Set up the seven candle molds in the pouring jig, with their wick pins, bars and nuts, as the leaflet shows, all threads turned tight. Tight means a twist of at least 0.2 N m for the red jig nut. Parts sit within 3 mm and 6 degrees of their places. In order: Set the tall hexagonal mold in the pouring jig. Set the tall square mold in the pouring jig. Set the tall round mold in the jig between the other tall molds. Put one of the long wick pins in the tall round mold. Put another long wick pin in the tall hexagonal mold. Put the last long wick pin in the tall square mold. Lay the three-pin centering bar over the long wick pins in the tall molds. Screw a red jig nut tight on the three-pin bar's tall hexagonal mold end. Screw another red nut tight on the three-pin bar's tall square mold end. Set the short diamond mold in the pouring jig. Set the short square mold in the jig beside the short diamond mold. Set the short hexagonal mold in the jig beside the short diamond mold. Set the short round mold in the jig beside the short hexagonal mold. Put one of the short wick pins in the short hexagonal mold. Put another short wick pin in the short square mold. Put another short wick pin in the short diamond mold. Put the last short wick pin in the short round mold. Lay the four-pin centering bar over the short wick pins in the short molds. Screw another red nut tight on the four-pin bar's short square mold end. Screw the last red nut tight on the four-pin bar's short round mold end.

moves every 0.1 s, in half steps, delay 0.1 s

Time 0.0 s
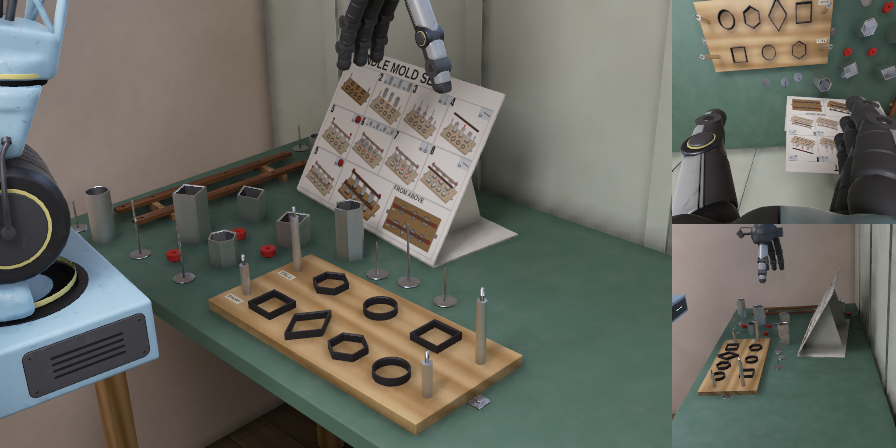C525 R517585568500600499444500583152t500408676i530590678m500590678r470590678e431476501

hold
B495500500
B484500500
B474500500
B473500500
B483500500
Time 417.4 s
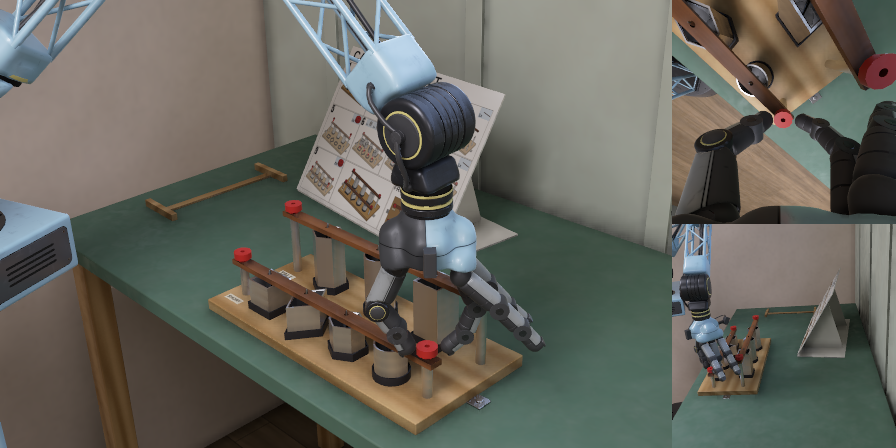C525 R518650490500600500600500494028t500473676i530620661m500525678r470625657e449509549

R500500500500506500500t500499500m500496500
R501500501500506500500t500503499i500504497m500496499r500499501
R501500501500506500500t500508497i500501499m500489496r500494505
R499500501500504500500t500515495i500496503m500481492r500493506
R499500501500524500500t500516494i500492506m500480491r500492506
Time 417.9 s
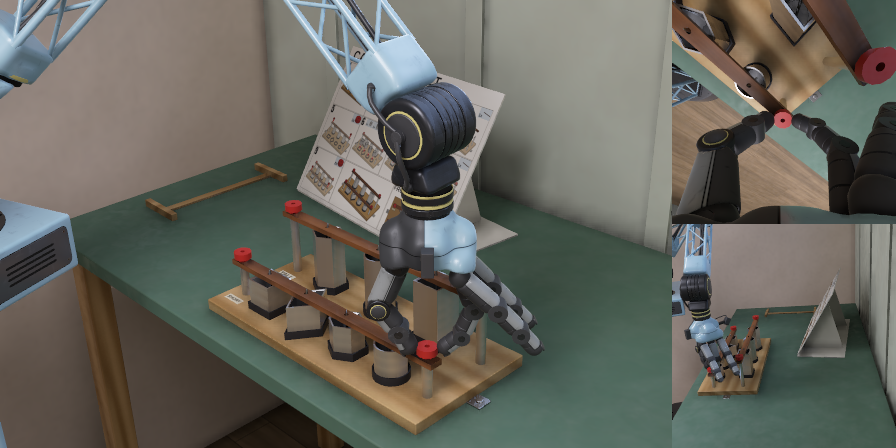C525 R518650490500600500599500489022t500475675i530622659m500520677r470623658e449510550

R500500500500560500500t500516494i500492506m500479491r500492506
R500500500500588500500t500515495i500492506r500492506e514526545
R500500500500596500500i500492505r500492505
R500500500500596500500i500492505r500492505
R500500500500596500500i500492505r500492505e512532543
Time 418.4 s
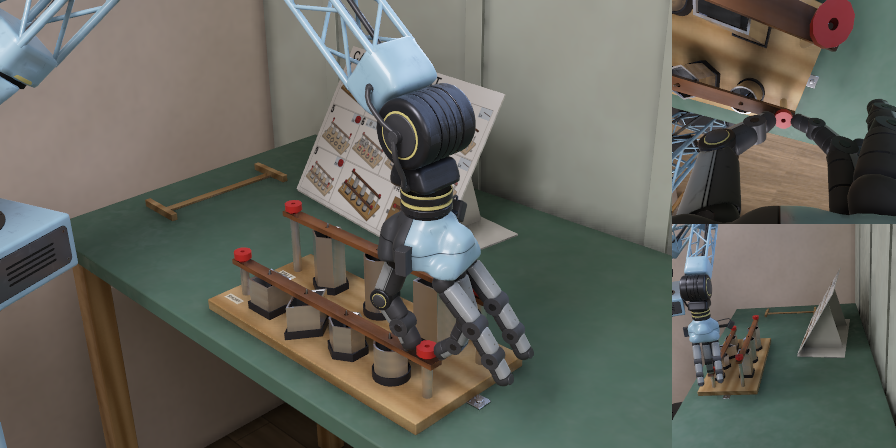C525 R518650490500600500578500438019t500477675i530610668m500520677r470611668e451514558

R500500500500594500500i500492505r500492505
R500500500500592500500i500492504r500492505e512536543
R500500500500592500500
R500500500500592500500
R500500500500592500500i500496501m500478491e510536536
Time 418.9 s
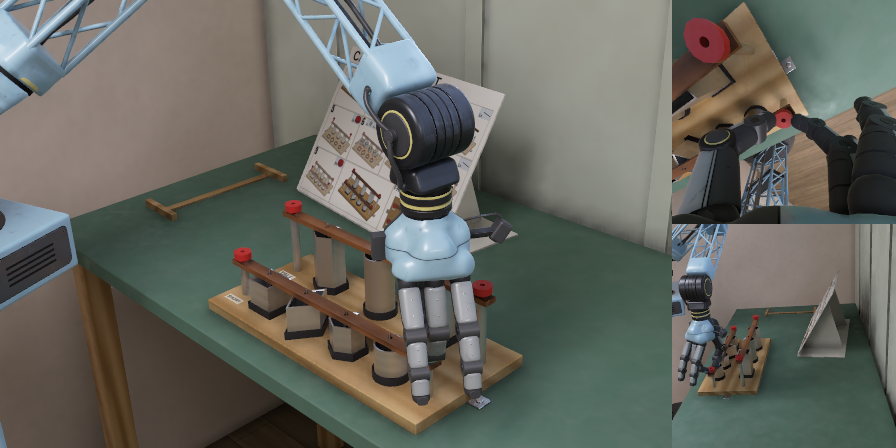C525 R518650490500600500503500400019t500477675i530598675m500520677r470599675e455523568

R500500500500592500500
R499500501500590500500e512540535
R500500500500590500500
R499500501500590500500
R499500501500588500500m500479492e508538526
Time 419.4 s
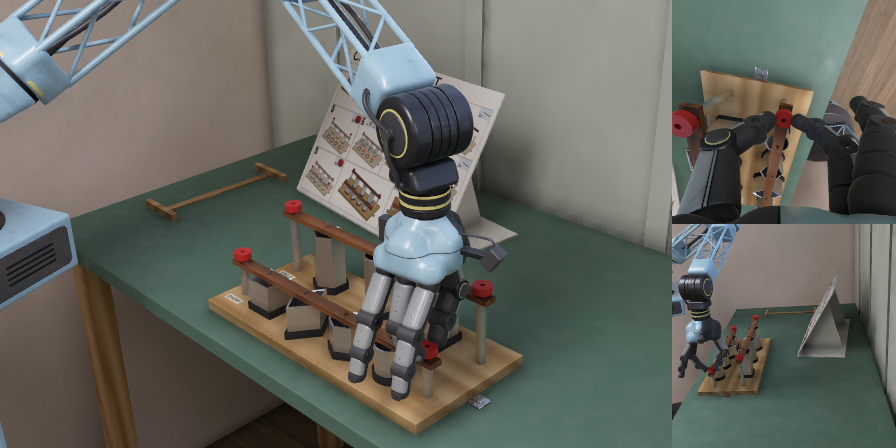C525 R518650490500600500428500431019t500478675i530594676m500520677r470598676e457533577

R500500500500588500500
R499500501501588501500e510538522
R499500501503588500500t500513495m500479492
R499500501500588500500m500480492e508536521
R500500503500588500500t500512495m500481492
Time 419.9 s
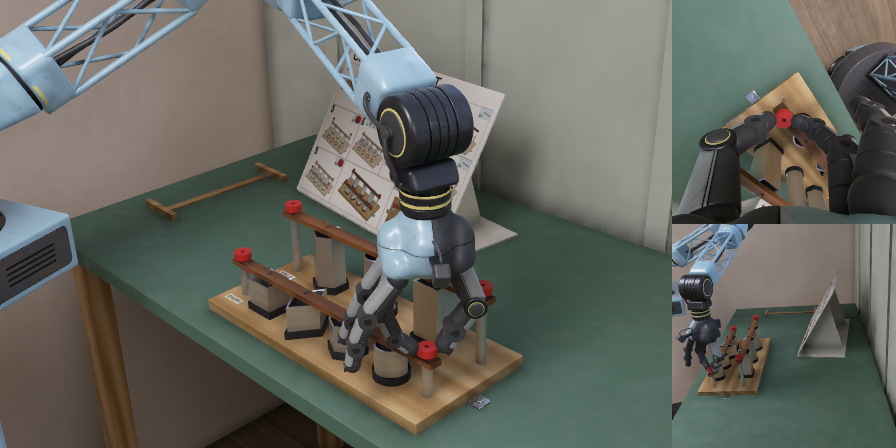C525 R517650490500600500400500505019t500478675i530594676m500520677r470598676e460542583

R501500501500586500500e508536518
R499500501501562499500t500512496m500481493
R500500503500530500500
hold
hold
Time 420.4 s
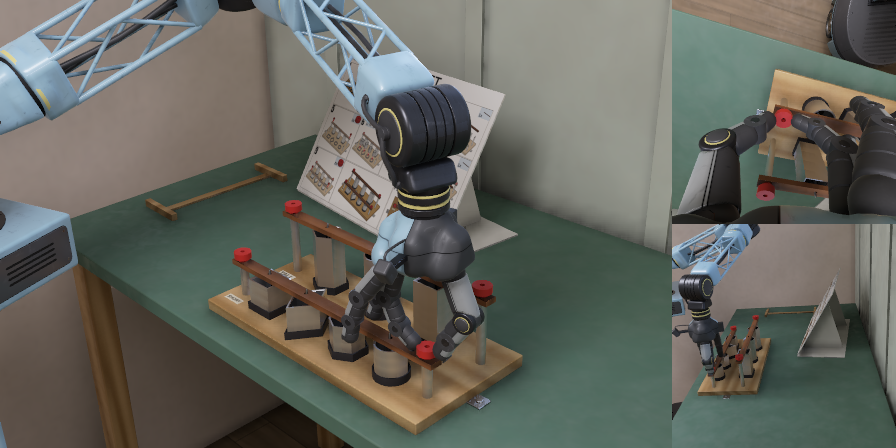C525 R517650490500600499421501562019t500477675i530594676m500520677r470598676e461549587

Rt500512496m500483494
R500500500500496500500t500506498m500492497
R500500500500494500500t500499500m500499500
R500498500500492500500m500501500
R500498500501488501500t500499500
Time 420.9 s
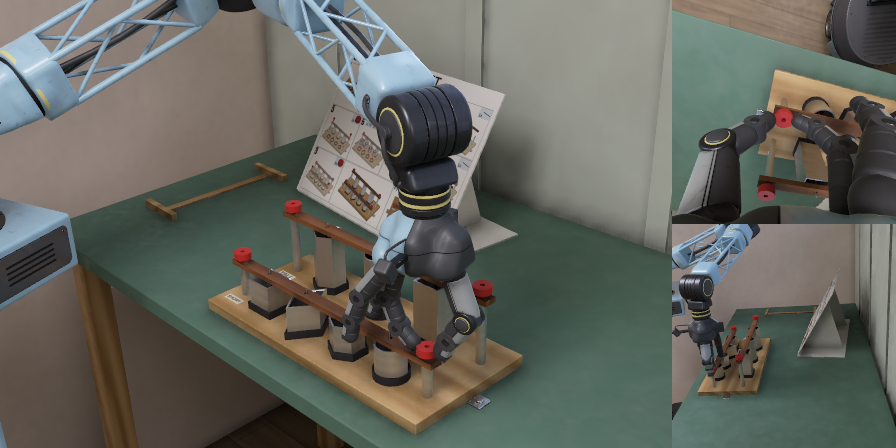C525 R517650490500600499421501561021t500476676i530594676m500521677r470598676e461549587

R500498500500460500500t500499500m500501500e497486492
R500500500500430500500t500498500i500504498m500501500r500503498
R497498500500414500500t500496500m500504500e494468483
R499498499500412500500
R500500500499412499500i500505498r500505498e492466482
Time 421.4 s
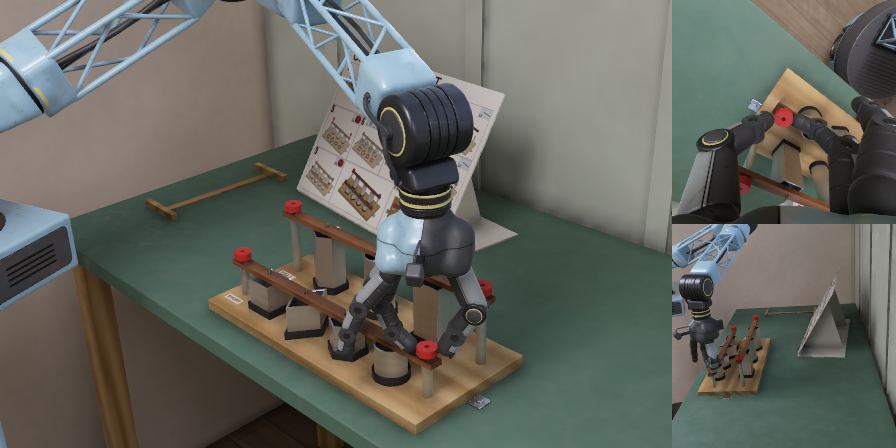C525 R517650491500600500402500521026t500474676i530597675m500523678r470600674e460544584

R500500497499412499500i500515492r500514492
R499498499500412500500i500519489m500501500r500515490e492468479
R500498500500412500500i500518488r500510493
R500500500499412499500i500512491r500505496
R500498500499412499500i500508494r500505496
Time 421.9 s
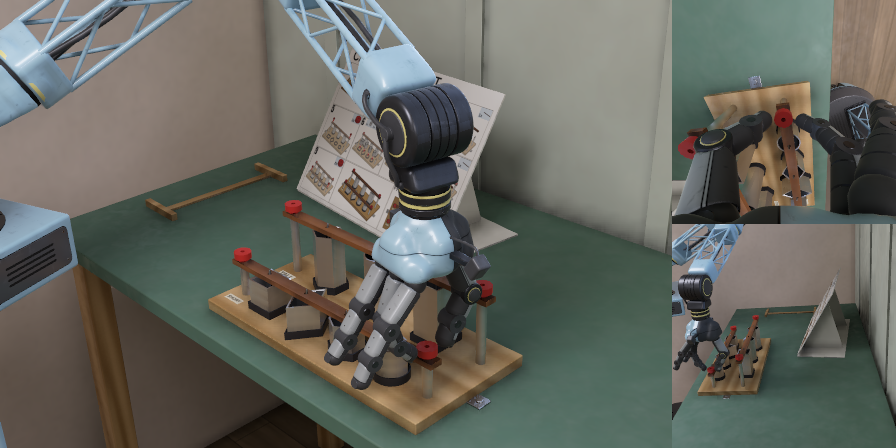C525 R517650490500600500418500443032t500471676i530616664m500526678r470614666e458535578

R500498500500412500500i500505496r500505496e492466474
R501498501499410501500r500505496
R500500500499408501500r500505496
R499500499500408500500r500505495e488464465
R501498499500408500500r500505495
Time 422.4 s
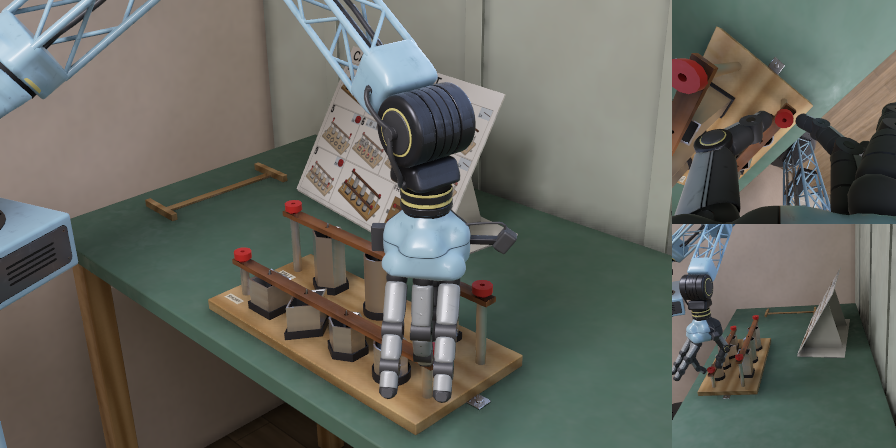C525 R518650490499600500486500401032t500471676i530624658m500526678r470620662e455525570

R501498501499408499500r500505496
R501498501499406499500r500503497e485466462
R500500500500404500500r500505496
R501500501500404500500r500502498
R500500500500406500500e488472460
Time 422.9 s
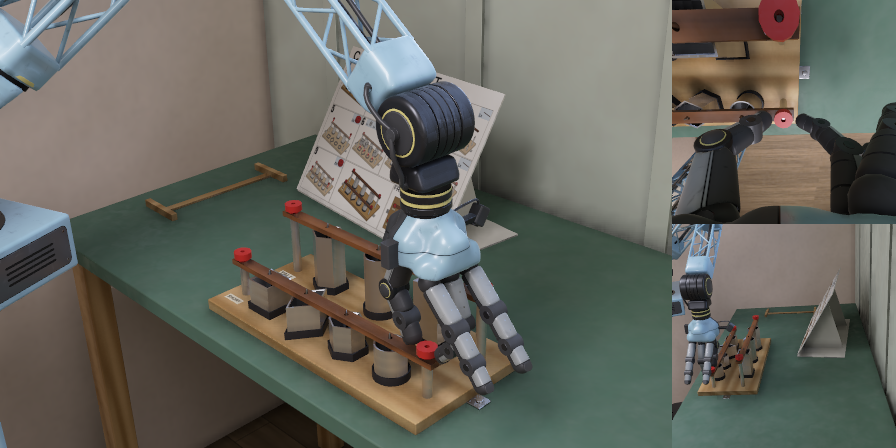C525 R518650490500600500567500426032t500471676i530624658m500526678r470623658e452516560

R497498500500406500500
R500500503500420500500
R501500499500456500500
R500500500500486500500
hold
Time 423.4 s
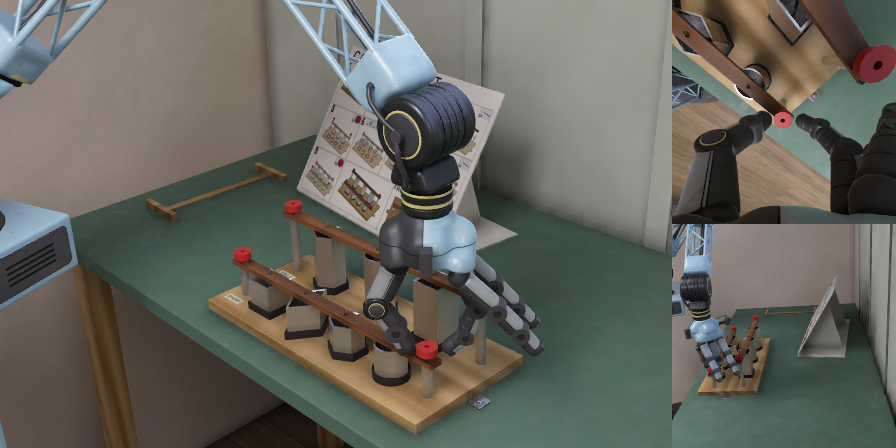C525 R518650490500600500599500488032t500471676i530624658m500526678r470625657e449510551

hold
R500500500500504500500t500502500m500498500
R499502501500506500500t500505500m500495500
R499500501500506500500
R500500500500506500500t500505500m500495500
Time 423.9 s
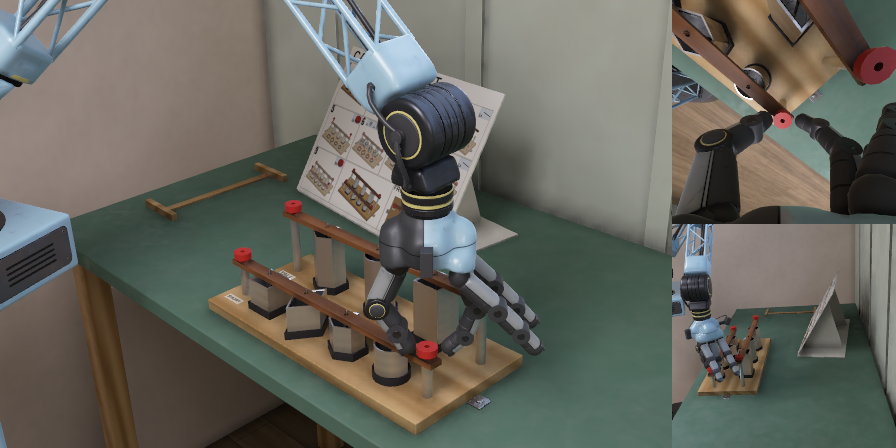C525 R518650491500600500599500487029t500473676i530624658m500525678r470625657e449510551

R500500500500506500500t500501499m500498499
R500500500500506500500t500507497i500497502m500490496r500496504
Rt500513495i500494505m500481492r500493506
R500500500500510500500t500516494i500493506m500478491r500493506
R500498500500544500500i500492506r500492506
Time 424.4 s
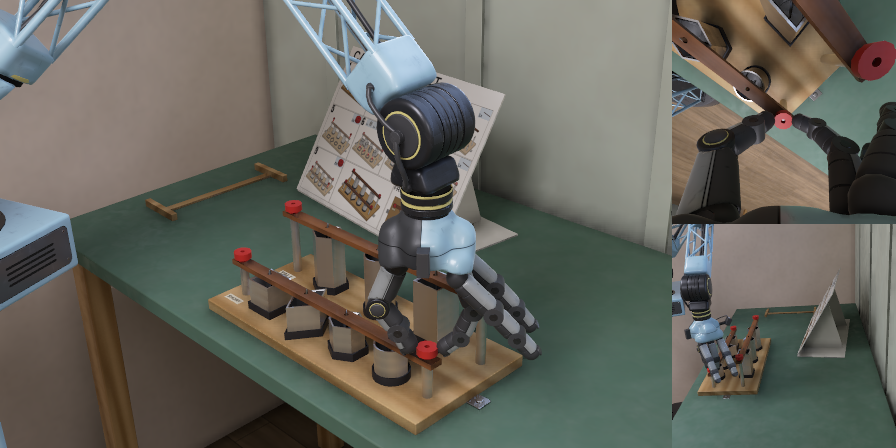C525 R518651491500600500598500482022t500476675i530621660m500520677r470622660e449510551

R499498499500578500500i500492506m500478492r500492506e510524539
R499500499500594500500t500515495i500492506m500478491r500492506
R499500499500596500500i500492505r500492505
R499500499500596500500i500492505r500492505e514534545
R499498499500596500500i500493504r500493504
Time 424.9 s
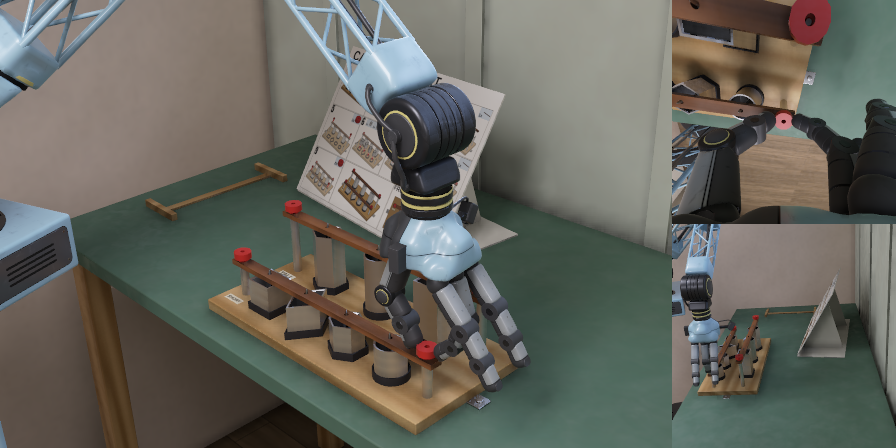C525 R518651491500600500568500426020t500477675i530610669m500520677r470610669e452516560

R497500500500596500500i500492504r500493504e513536542
R497500500500594500500
R497500500500592500500i500494503r500495502e512536538
R497500500500592500500i500495502
R497500500501592499500r500497501e512538535
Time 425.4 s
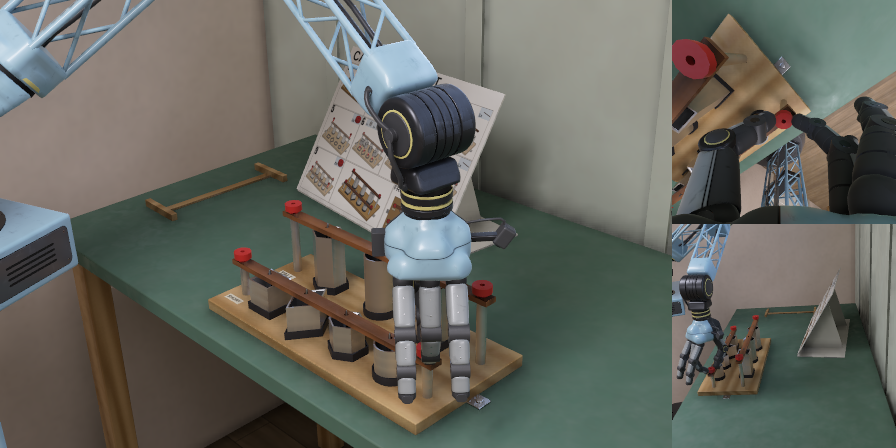C525 R518650490500600500487500401020t500477675i530599674m500521677r470600674e455525571

R496500502503590500500r500496501
R496500502501588501500
R497500503501588501500e509538529
R497500503500588500500
R497500503500588500500
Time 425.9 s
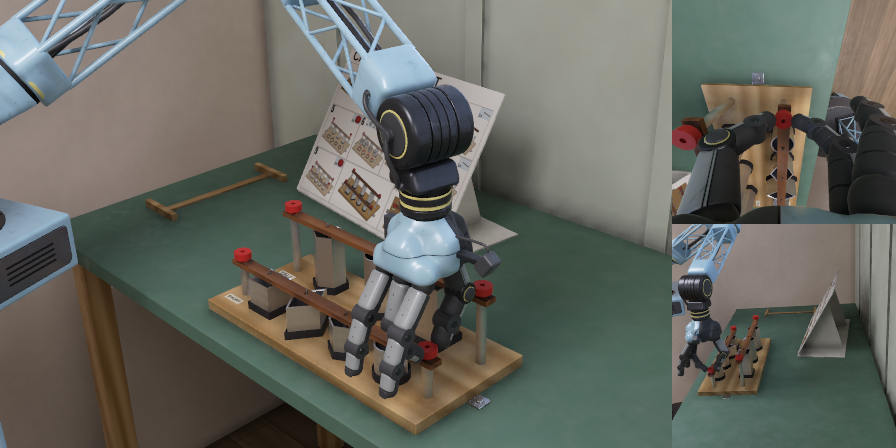C525 R518650490500600500418500443020t500477675i530595676m500521677r470594676e458535578

R497500503501588501500e508536524
R499500504501588501500
R499500504501588501500e508538521
R500500503500578500500
R500500500500548500500
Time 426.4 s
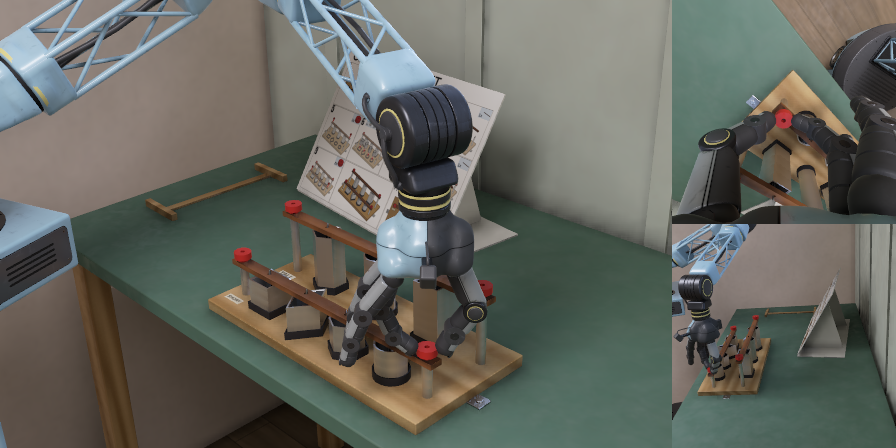C525 R517650490500600500402500520019t500477675i530595676m500519677r470594676e460544584

hold
hold
Rt500512496i500499500m500482494
R500500500500498500500t500506498m500491497
R500500500500496500500t500499500i500501500m500499500
